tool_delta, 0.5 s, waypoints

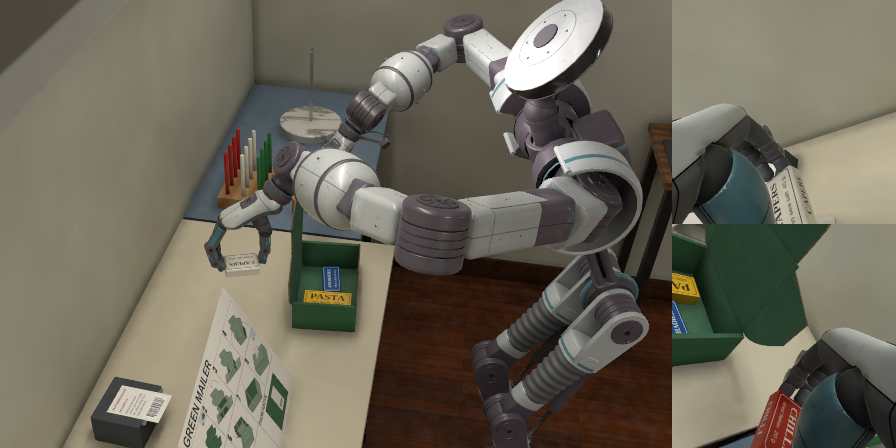R 9 1298 1884, -11 99 10, -81 -4 -58, 65, tips 21 15 153, 30 100 154, 6 100 154. L -169 1153 1407, -3 99 -14, 96 7 27, 70, tips 20 -11 153, 31 -101 154, 6 -103 155. Base. Camera 2243, 2 60 80, 100 -3 0

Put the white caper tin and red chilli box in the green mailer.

R527486494501500500485t501511499i500493500m500497499 L461585493504505536485t502488500i500508499m500504500 B499500500
